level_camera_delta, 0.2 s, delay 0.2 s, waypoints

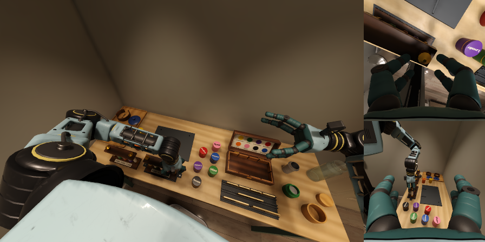R 284 337 218, -97 12 22, 20 -15 97, 112, tips 19 -66 131, 19 66 131, -19 66 131, -19 -66 131. L -42 624 201, 0 100 0, 99 0 17, 49, tips 19 31 131, 19 -34 131, -19 -30 131, -19 30 131. Base. Camera 747, 0 78 63, 100 0 0

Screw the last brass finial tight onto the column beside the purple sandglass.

R500500500500500500500 L500455500500500500496t500500500i500504500m500500500r500501500 B500500500
